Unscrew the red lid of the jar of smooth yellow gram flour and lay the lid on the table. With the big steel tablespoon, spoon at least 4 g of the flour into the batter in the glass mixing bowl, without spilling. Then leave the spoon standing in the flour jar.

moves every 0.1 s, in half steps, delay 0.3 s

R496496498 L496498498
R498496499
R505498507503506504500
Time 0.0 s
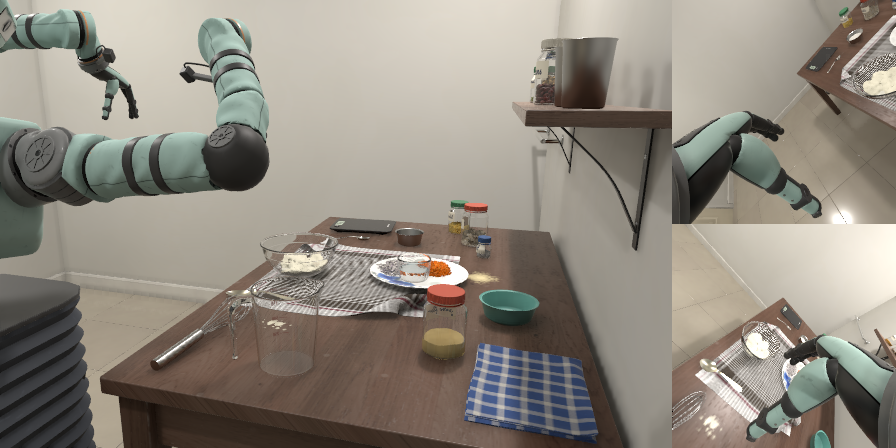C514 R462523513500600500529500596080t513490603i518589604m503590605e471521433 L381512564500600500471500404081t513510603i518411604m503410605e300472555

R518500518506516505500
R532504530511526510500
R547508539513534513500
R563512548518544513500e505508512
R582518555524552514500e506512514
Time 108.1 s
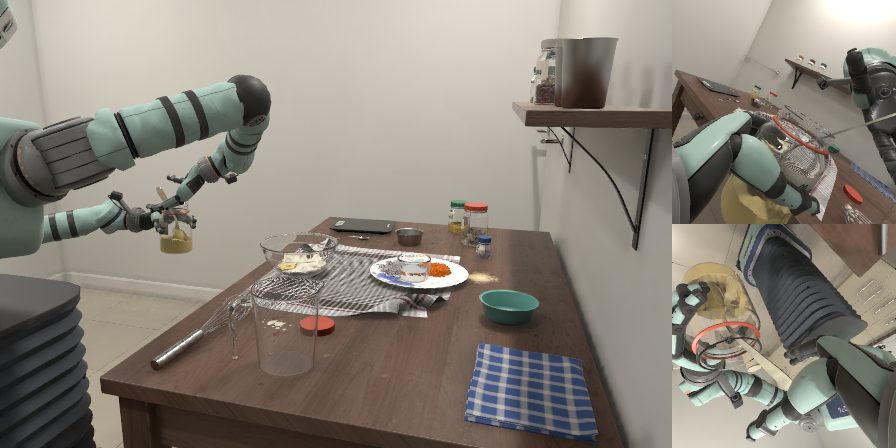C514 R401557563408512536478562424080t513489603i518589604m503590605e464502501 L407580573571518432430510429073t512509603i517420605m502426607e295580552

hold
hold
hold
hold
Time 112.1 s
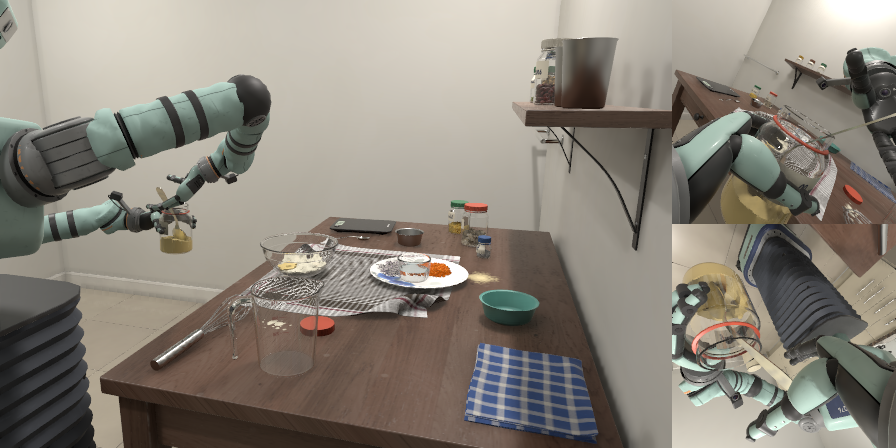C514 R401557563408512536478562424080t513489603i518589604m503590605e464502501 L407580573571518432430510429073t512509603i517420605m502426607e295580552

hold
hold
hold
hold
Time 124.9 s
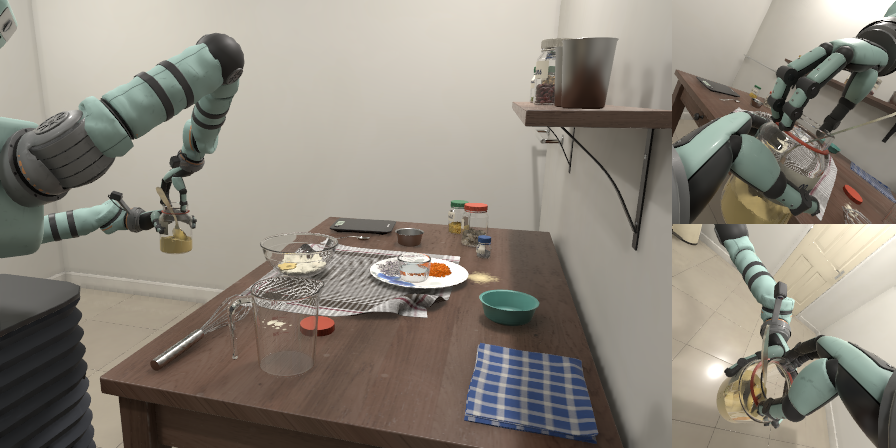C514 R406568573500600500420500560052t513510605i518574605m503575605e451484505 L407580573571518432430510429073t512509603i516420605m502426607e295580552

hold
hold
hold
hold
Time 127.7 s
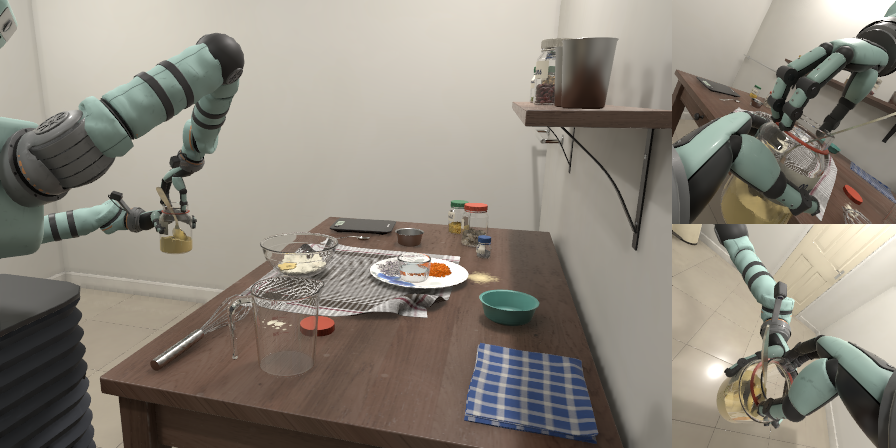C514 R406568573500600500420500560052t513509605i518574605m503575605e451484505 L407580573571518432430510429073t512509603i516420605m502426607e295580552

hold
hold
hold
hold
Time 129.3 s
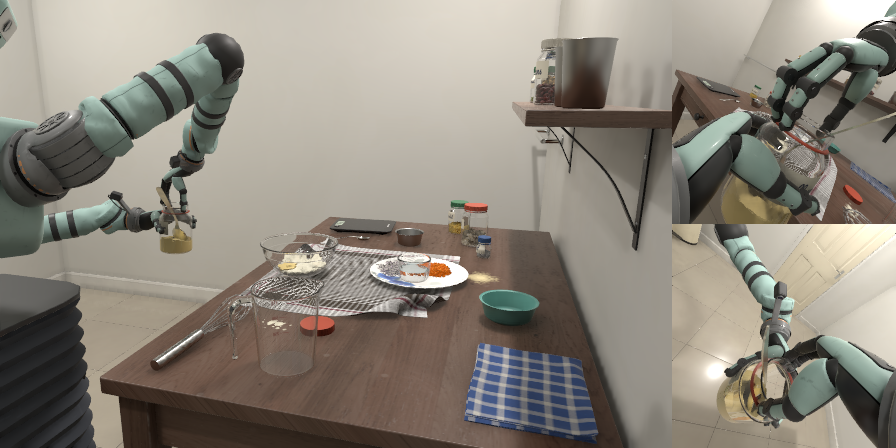C514 R406568573500600500420500560052t513509605i518574605m503575605e451484505 L407580573571518432430510429073t512509603i516420605m502426607e295580552

hold
hold
hold
hold
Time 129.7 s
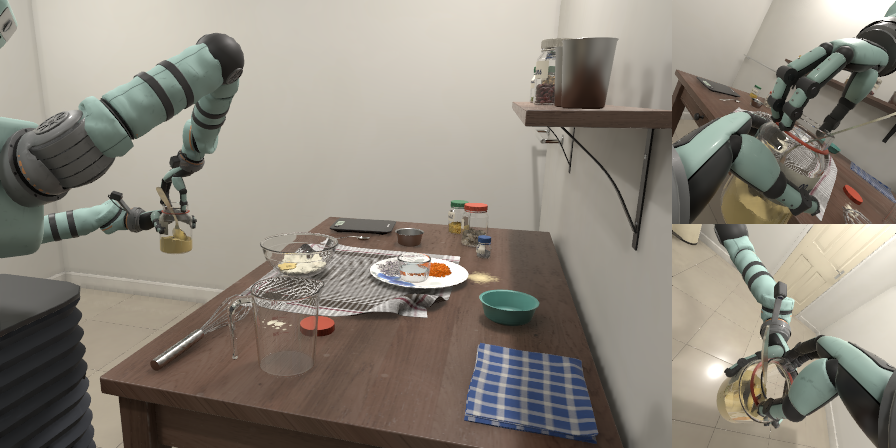C514 R406568573500600500420500560052t513509605i518574605m503575605e451484505 L407580573571518432430510429073t512509603i516420605m502426607e295580552

hold
hold
hold
hold
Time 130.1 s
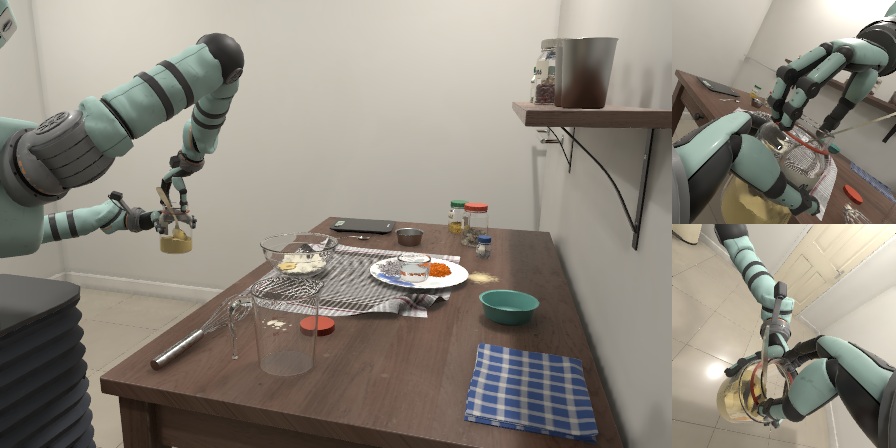C514 R406568573500600500420500560052t513509605i518574605m503575605e451484505 L407580573571518432430510429073t512509603i516420605m502426607e295580552

hold
hold
hold
hold
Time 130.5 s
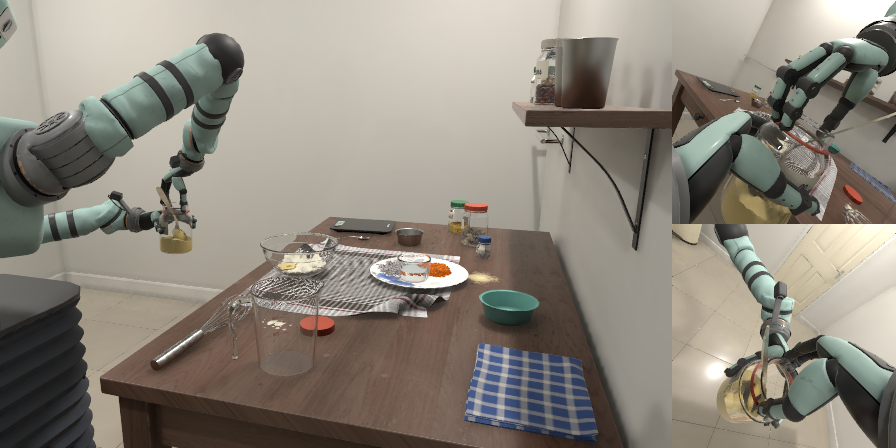C514 R406568573500600500420500560052t513509605i518574605m503575605e451484505 L407580573571518432430510429073t512509603i516420605m502426607e295580552

hold
hold
hold
hold
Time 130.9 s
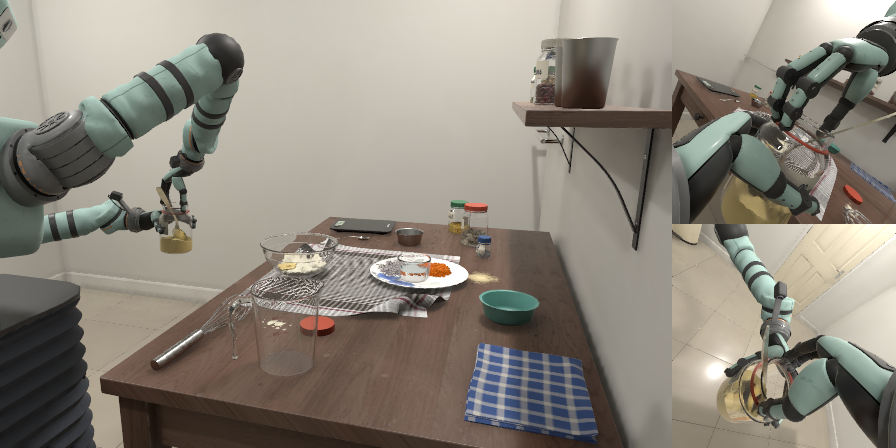C514 R406568573500600500420500560052t513509605i518574605m503575605e451484505 L407580573571518432430510429073t512509603i516420605m502426607e295580552

hold
hold
hold
hold
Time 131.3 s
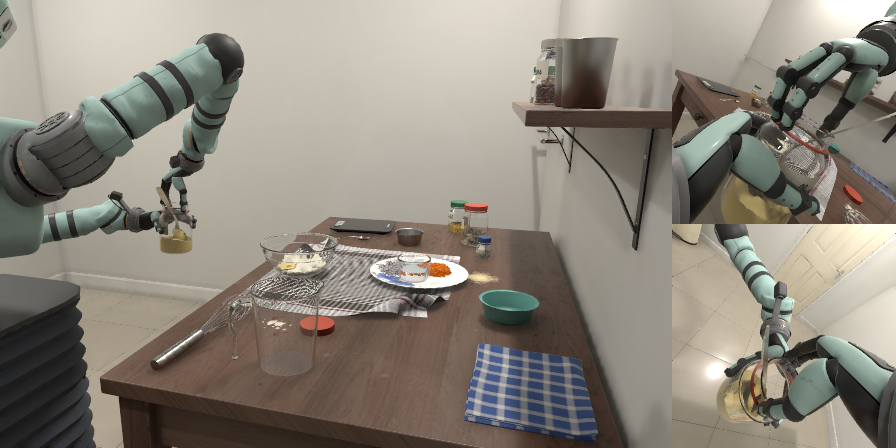C514 R406568573500600500420500560052t513509605i518574605m503575605e451484505 L407580573571518432430510429073t512509603i516420605m502426607e295580552

hold
Rt504543485i498470495m501485498
hold
Lt502457501i500529500
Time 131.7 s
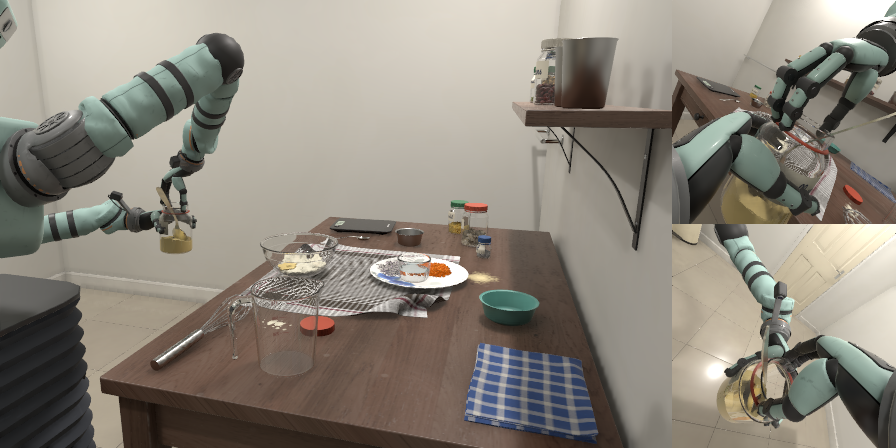C514 R406568573500600500420500560052t513509605i518574605m503575605e451484505 L407580573571518432430510429073t512509603i516420605m502426607e295580552

hold
hold
hold
hold
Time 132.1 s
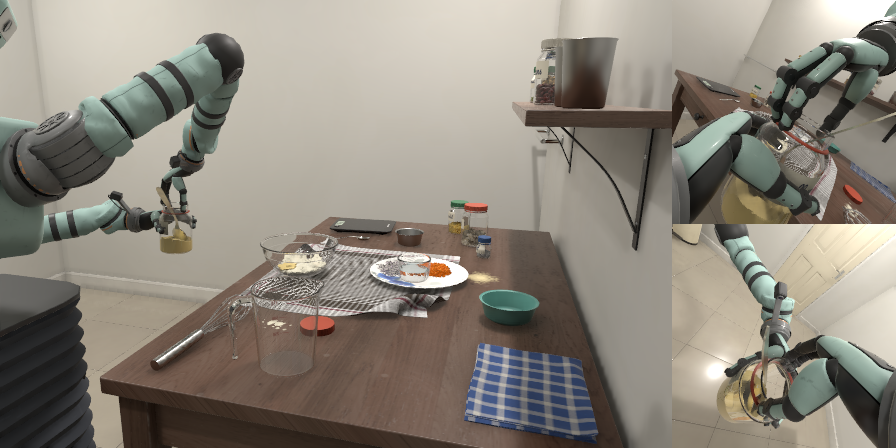C514 R406568573500600500420500560053t513509605i518575605m503575605e451484505 L407580573571518432430510429073t512509603i517420605m503426607e295580552

hold
hold
hold
hold
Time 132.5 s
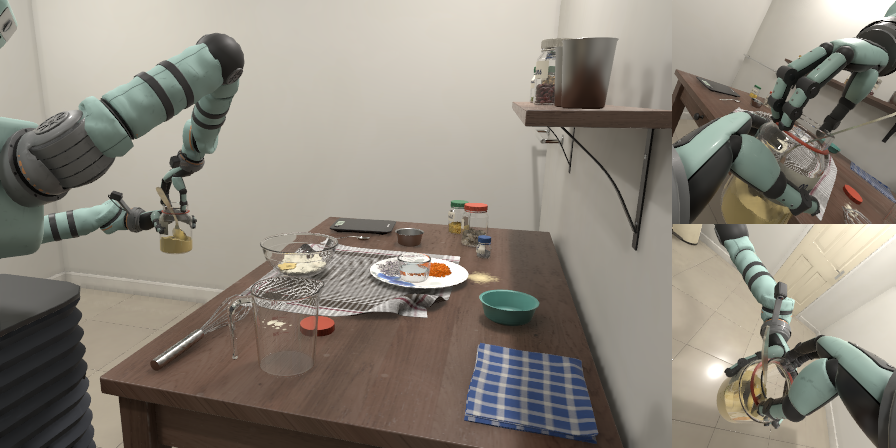C514 R406568573500600500420500560053t513509605i518575605m503575605e451484505 L407580573571518432430510429073t512509603i517420605m503426607e295580552

hold
Lt500476504i500516502m501514498
Lt500498501i500502501m500501500
Lt500501500i500499500m500499500
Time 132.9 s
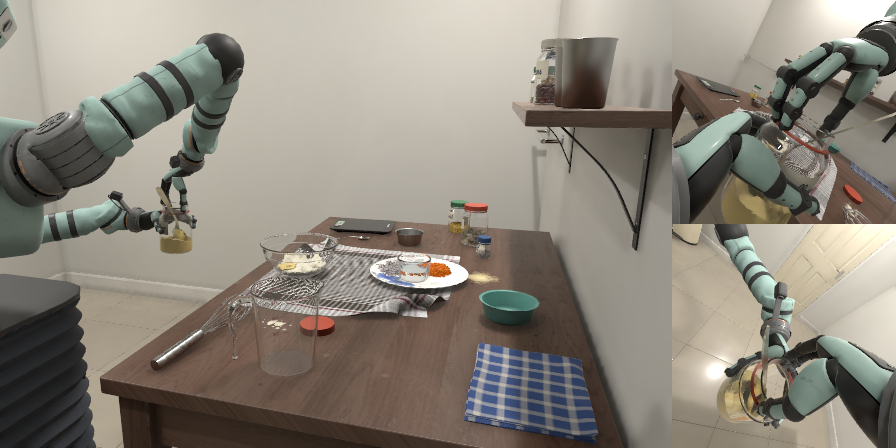C514 R406568573500600500420500560053t513509605i518575605m503575605e451484505 L407580573571518432430510429073t512509603i517420605m503426607e295580552

L497496496t501500500m500499500
Lt501499500i500500501m500499500
Lt501500499i500500501m500498500
Lt501507495i500493498m501489498
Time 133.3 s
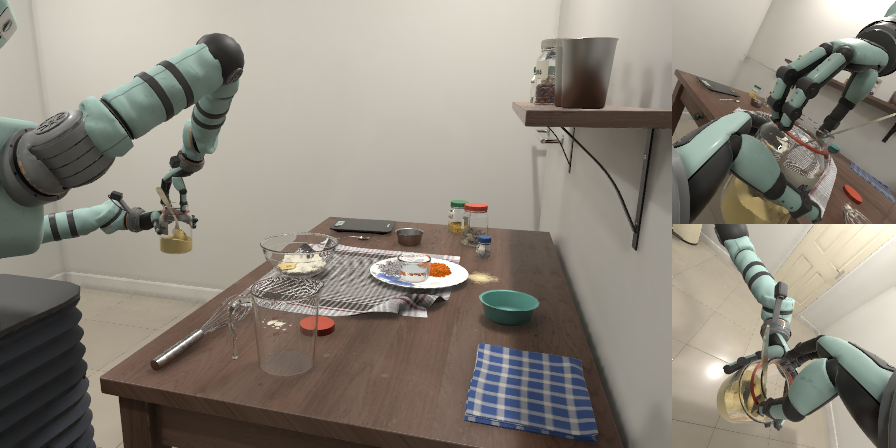C514 R406568573500600500420500560053t513510605i518575605m503575605e451484505 L407580573571518432430510429081t511513602i517416604m502424608e295580552

Lt502516489i501486493m501478493
Lt499519484i502479487m501475489
Lt500513489i502477483m501475485
Lt500504495i501488490m500485489
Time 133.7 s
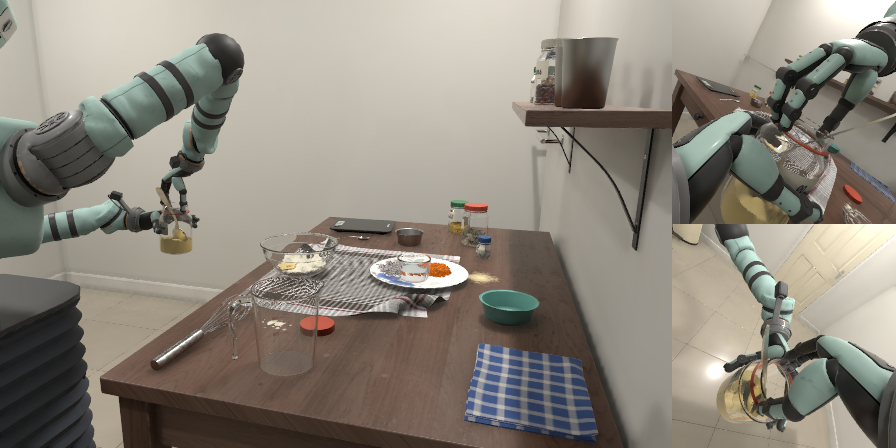C514 R406568573500600500420500560053t513510605i518575605m503575605e451484505 L407580573571518432430510429081t512517600i516410603m503418607e295580552

Lt500501500i500496496m500492493
hold
Li500501501
Li500501501
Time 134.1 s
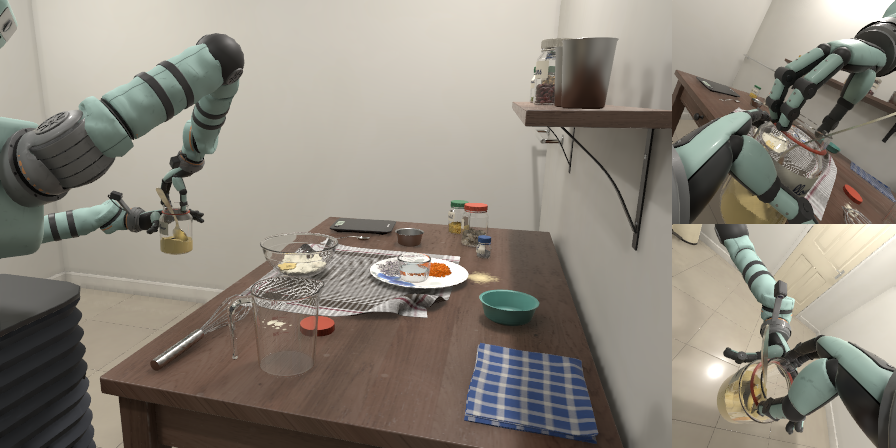C514 R406568573500600500420500560053t513510605i517575605m503575605e451484505 L407580573571518432430510429081t513531588i518388588m503391593e295580552

hold
hold
hold
L495496502
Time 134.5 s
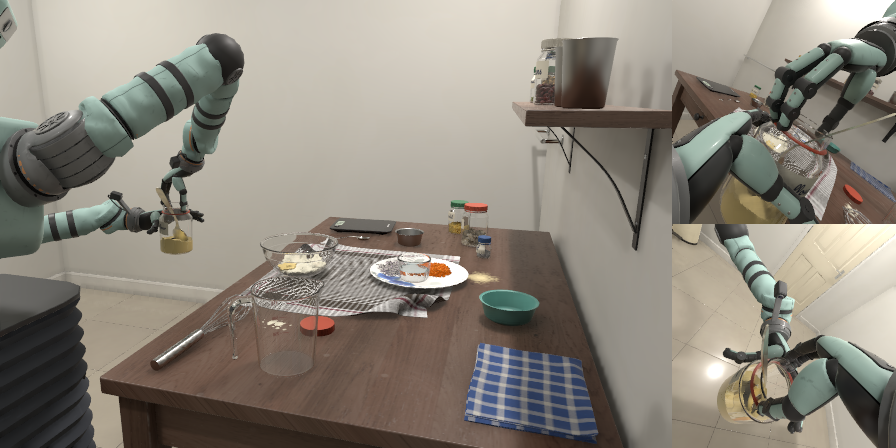C514 R406568573500600500420500560053t513510605i517575605m503575605e451484505 L407580573571518432430510429081t512532589i518389589m503390591e295580552

L487496509
L478496516
L470496523
L461496534
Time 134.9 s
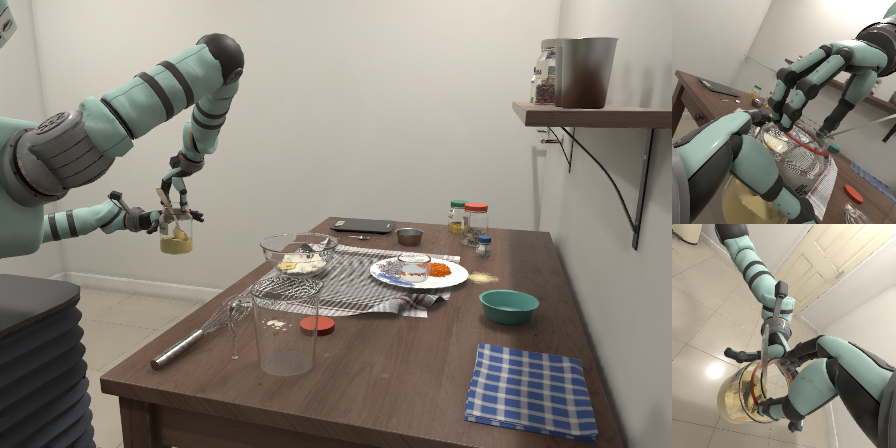C514 R406568573500600500420500560053t513510605i517575605m503575605e451484505 L407580573571518432430510429081t512532589i518390590m503390591e295580552

L452496543
R504492497500502500500 L444494550
R515488496500506500500 L438492556
R530484493500512500500 L438492556
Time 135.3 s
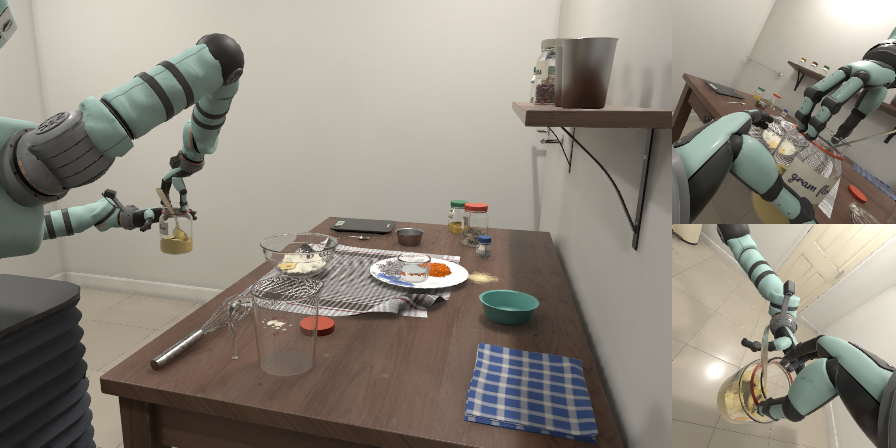C514 R406568573500600500420500560053t513510605i517575605m503575605e451484505 L401580579571518432430510429081t512532589i518390590m503390591e292579553

R548478488500518500500t502543485m502484498 L443492552
R565472486500524500500e526496457 L454492542
R579472481501530498500e536506446 L469494527
R588480477501534498500e539514441 L482496513
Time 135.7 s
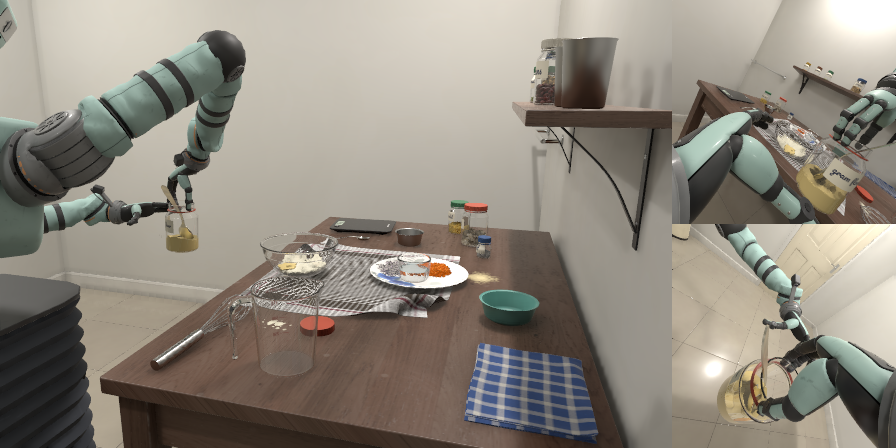C514 R411566573500600500424500566053t513510605i517575605m503575605e452483503 L387579593571518432430510429081t512532589i518390590m503390591e287577555

R591486474500534500500e537520440
R594492473500534500500e535524439 L498496499
R593498471498536499500e534530441
R591500465498536499500t506542485e532538440
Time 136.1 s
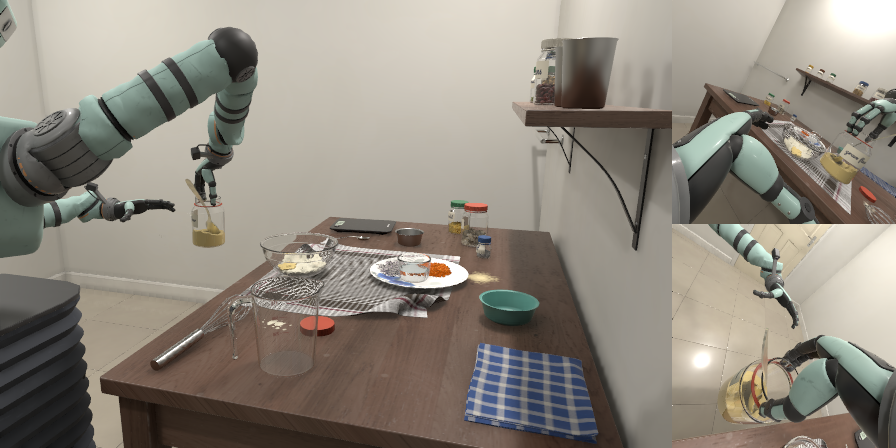C514 R429562568499600500442500581053t511510604i518575605m504576606e460483490 L381579599571518432430510429081t512532589i518390590m503390591e285575557

R590500463501536498500e527538437
R591500461501536498500e522540439
R591500461499534497500e517540444
R590502458499534497500e513536448
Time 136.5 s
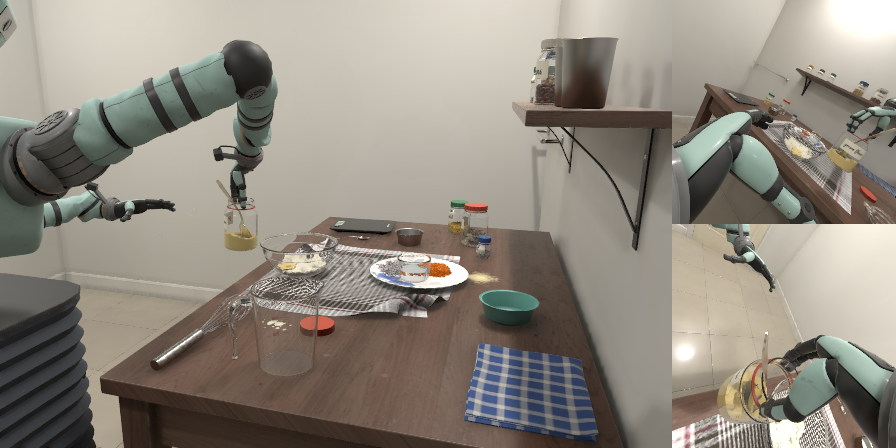C514 R448563562499600500463500593053t511510604i518575605m504576606e468490474 L381578599571518432430510429081t512532589i518390590m503390591e285574557

R590500455500534500500e507528450
R589498453500534500500
R585500451499532497500
R586500449499532497500
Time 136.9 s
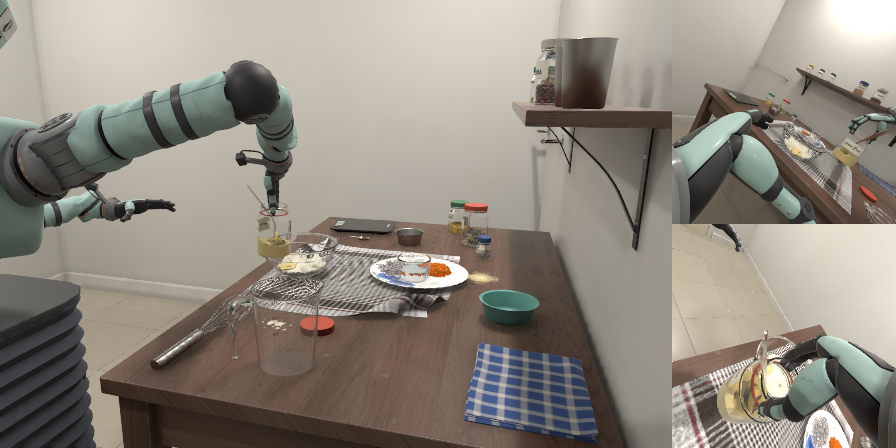C514 R471564552499600500492500600053t512510605i518575605m504575606e472499460 L381578599571518432430510429081t512532589i518390590m503390591e285575557

R584498448501532498500
R583498446501530498500
R582498443498530499500
R582500440498530499500
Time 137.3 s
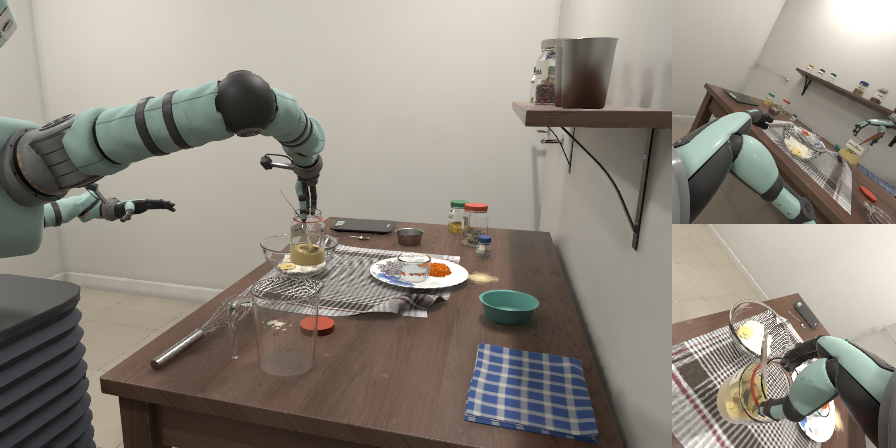C514 R491565541499600500517500598053t512510605i518575605m504575606e471503450 L381578599571518432430510429081t512532589i518390590m503390591e285574557

R577500440501528498500
R576498438501528498500t506543485m500484498
R573498434498528499500
R572498433498526499500
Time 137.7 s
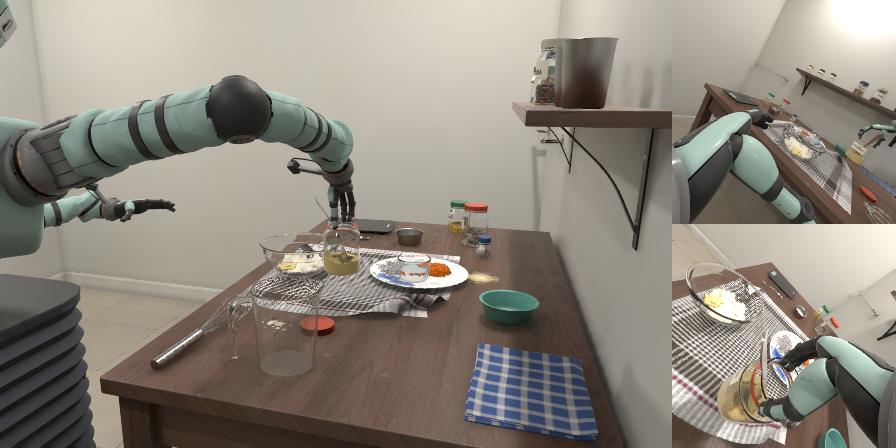C514 R510567528499600500539500592053t512510605i518575605m504575606e470505443 L381578599571518432430510429081t512532589i518390590m503390591e285574557

R571498430499526497500
R568498427501526498500
R565498425501526498500
R561498423499526497500
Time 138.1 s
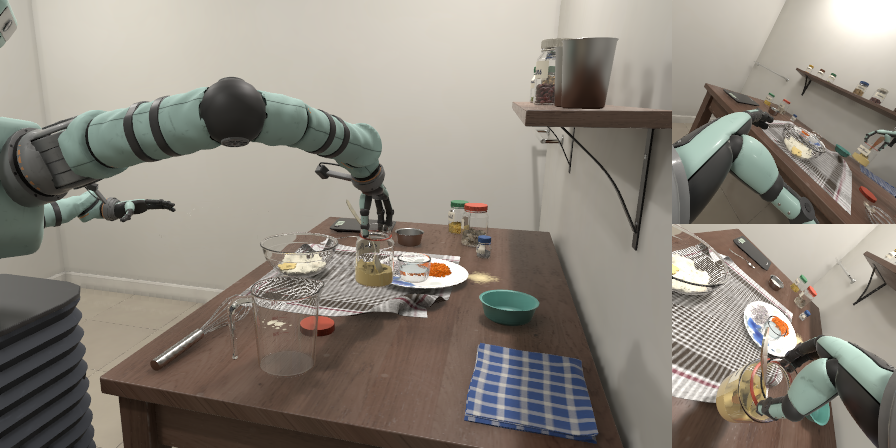C514 R525568515499600500556501583052t514509605i517575605m503575606e469506439 L381578599571518432430510429081t512532589i518390590m503390591e285574557

R558498420498524499500
R554500424498522499500
R547506434499520497500t502543485e504494518
R536514446501516498500e509494527
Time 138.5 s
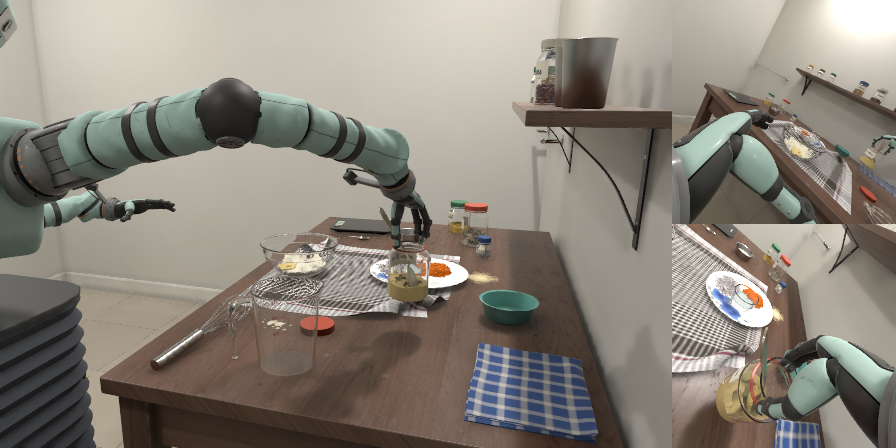C514 R542569496499600500573500569052t515509605i517575605m503575606e468506437 L381578599571518432430510429081t512532589i518390590m503390591e285574557

R524522461500512500500e510500530
R515526474498508499500e511504528
R505526487
R498522495
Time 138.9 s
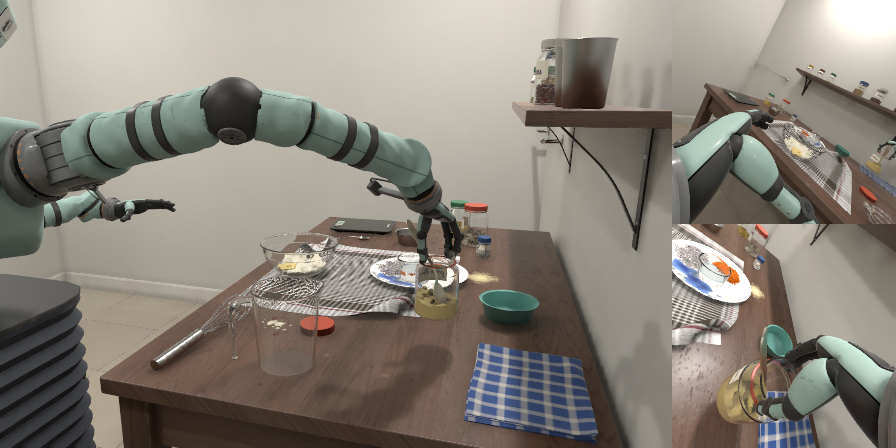C514 R552572482499600500581501558052t514509605i517575605m503575606e469505440 L381579599571518432430510429081t512532589i518390590m503390591e285575557

R496514498
R496504500
hold
R496494498
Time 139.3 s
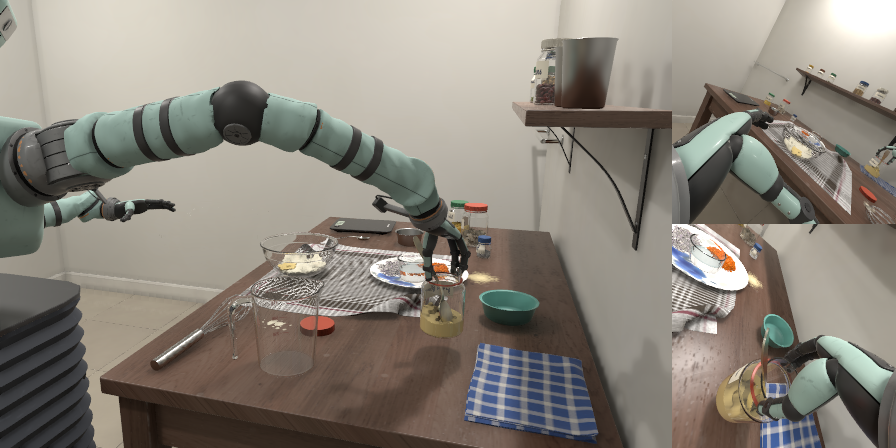C514 R554579480499600500583501556052t514509605i517575605m503575606e471506445 L381578599571518432430510429081t512532589i518390590m503390591e285574557

hold
hold
hold
hold
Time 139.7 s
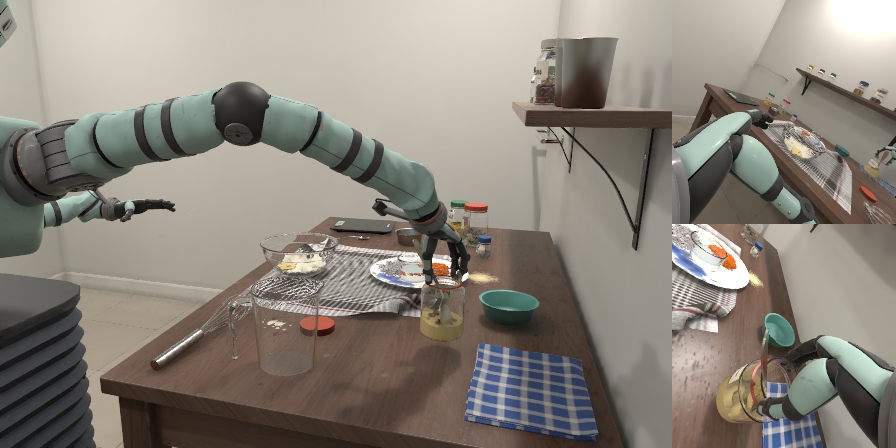C514 R554580480499600500583501556052t514509605i517575605m503575606e471507446 L381578599571518432430510429081t512532589i518390590m503390591e285574557

Rt502543485
hold
hold
hold
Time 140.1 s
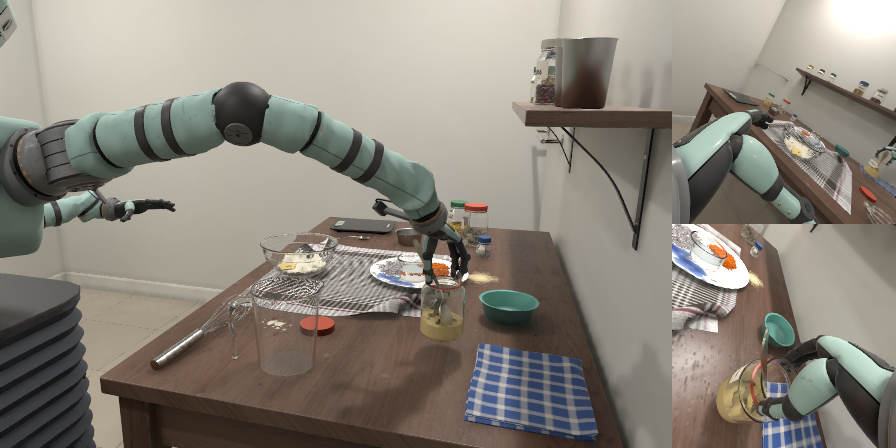C514 R554580480499600500583501556052t514509605i517575605m503575606e471507446 L381578599571518432430510429081t512532589i518390590m503390591e285574557

hold
hold
hold
R496498498
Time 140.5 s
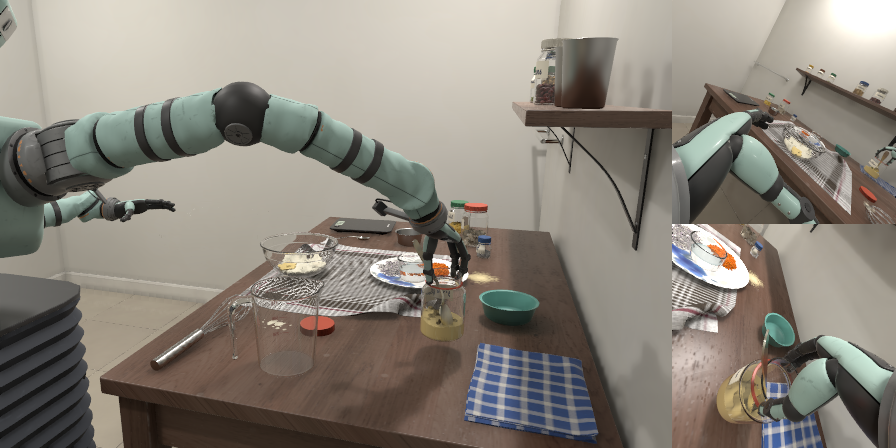C514 R554580480499600500583501556052t512510605i517575605m503575606e471507446 L381578599571518432430510429081t512532589i518390590m503390591e285574557

R496504498
R498514499
R498520499
R498520499
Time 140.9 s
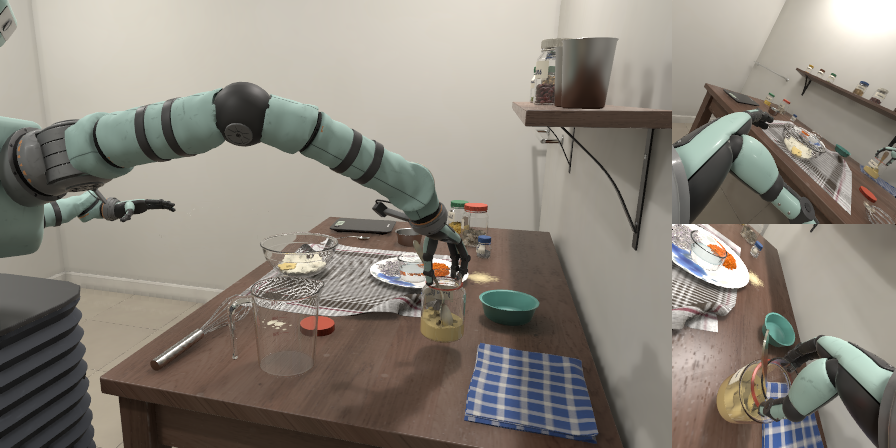C514 R554580480499600500583501556052t512510605i517575605m503575606e471507446 L381578599571518432430510429081t512532589i518390590m503390591e285574557

R498516499e507516513
R496512498
R496508496
R496500498
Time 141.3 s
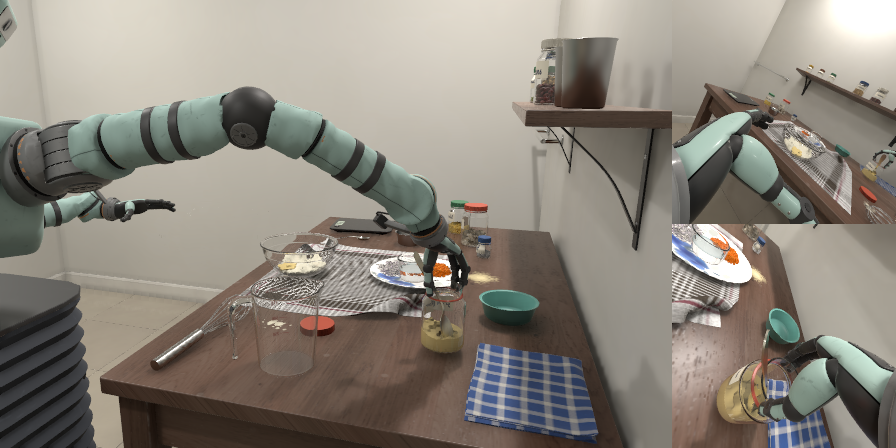C514 R554586480499600500583501556052t512510605i517575605m503575606e473508450 L381579599571518432430510429081t512532589i518390590m503390591e285574557

R496498498
hold
hold
hold
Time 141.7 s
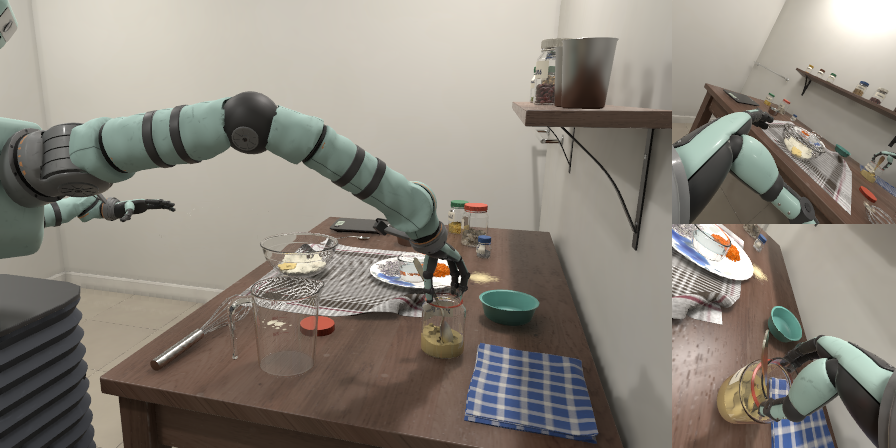C514 R554589480500600500583501556052t512510605i517575605m503575606e473510450 L381578599571518432430510429081t512532589i518390590m503390591e285575557

hold
hold
hold
Rt504541486i499471495
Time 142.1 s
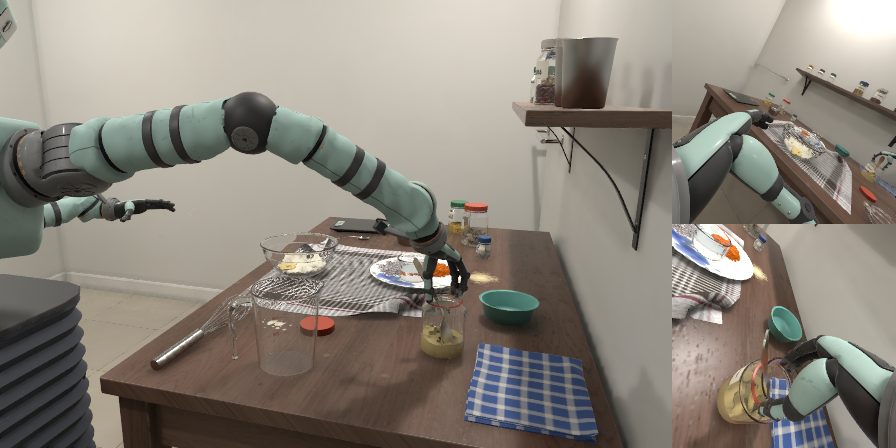C514 R554589480500600500583501556052t512510605i517575605m503575606e473510450 L381578599571518432430510429081t512532589i518390590m503390591e285575557

Rt501521496i499486499m501493499
Rt500499500i500500501m500500501
Ri500501500m500501500
Rt500499500i500501500m500501500
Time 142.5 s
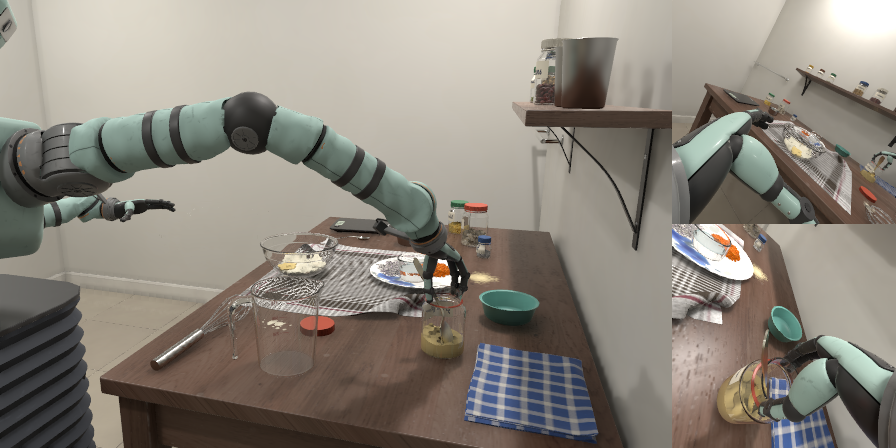C514 R554589480500600500583501556053t512510605i517575605m503575606e473510451 L381578599571518432430510429081t512532589i518390590m503390591e285575557

R496498498t500499500i500501500m500502500
Rt500497500i500502500m500503500
Rt500490500i500509500m500509500
Rt500485500i500510499m500513499
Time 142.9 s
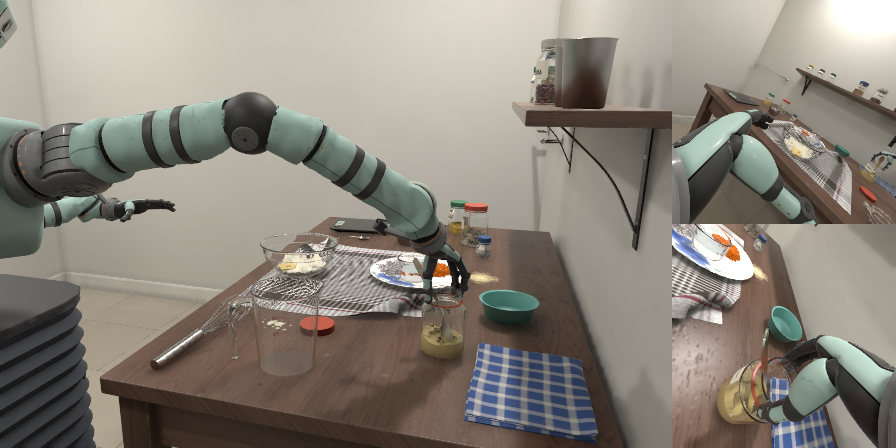C514 R554589480500600500583501556058t512507604i517577605m503578606e473510451 L381578599571518432430510429081t512532589i518390590m503390591e285575557

Rt501484498i500511497m500509499
Ri500504498
Rt500495499i500501500
Rt500499500
